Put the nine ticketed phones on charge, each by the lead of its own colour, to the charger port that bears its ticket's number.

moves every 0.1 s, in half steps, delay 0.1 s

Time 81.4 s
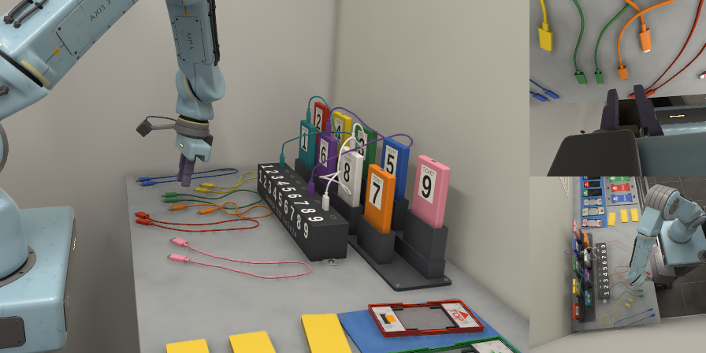C518 R460589506479597491541500409021e462476458

R492506500
hold
R498500500
hold
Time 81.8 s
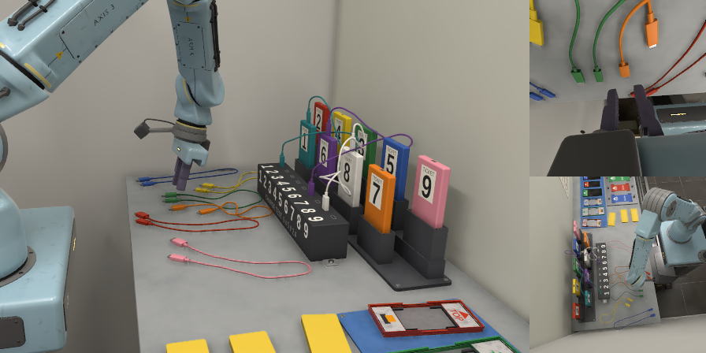C518 R458590506476597490541500409021e464478459

R500500500
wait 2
R500504500498500506500
R500506498494500512500
R500512498492500518500
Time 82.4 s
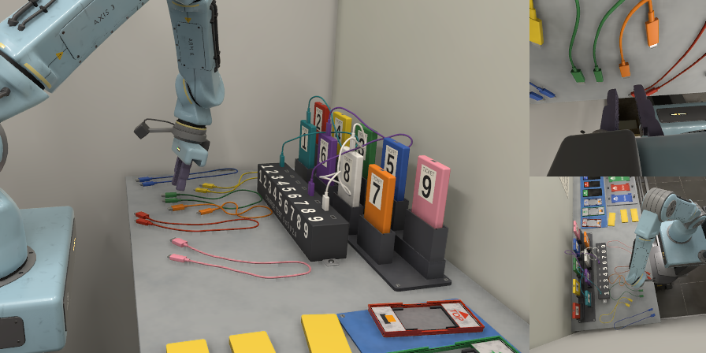C518 R458591506475596489541500409021e465479459

R498514498490498522500
R498516496488498526500
R500516496486498528500
R500516496486498528500
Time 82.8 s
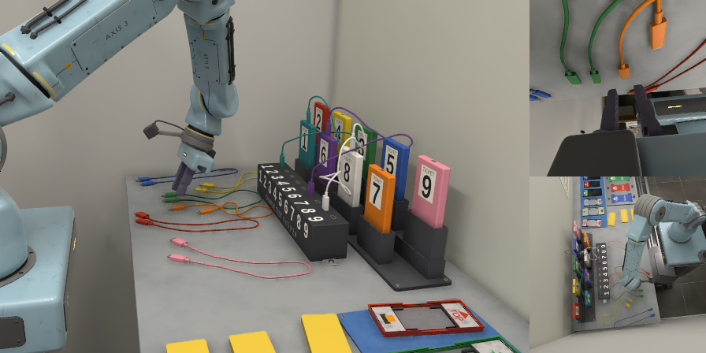C518 R458593505460590482542500409021e472487460

R500516498488498526500
R498520498490498520500
R500524498492498514500
R498522500
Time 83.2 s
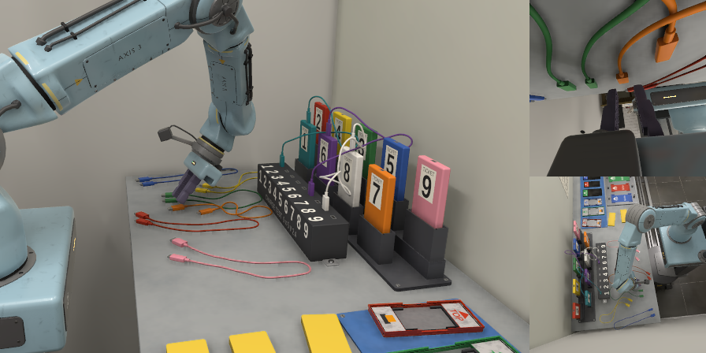C518 R458597505444579473543500410021e478498462

R500520500
R500512500
hold
R500504500500500500479
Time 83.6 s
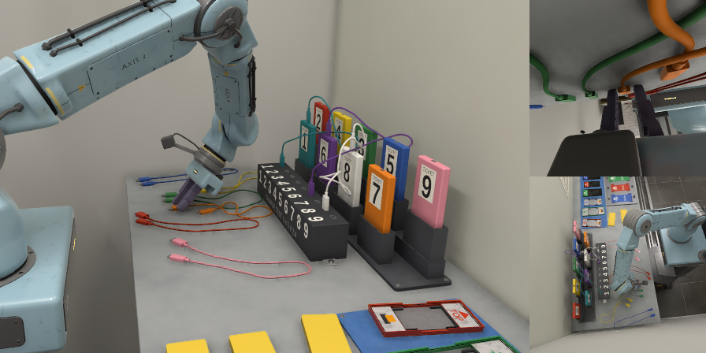C518 R458601505442576472544500410021e480502464

hold
hold
hold
hold
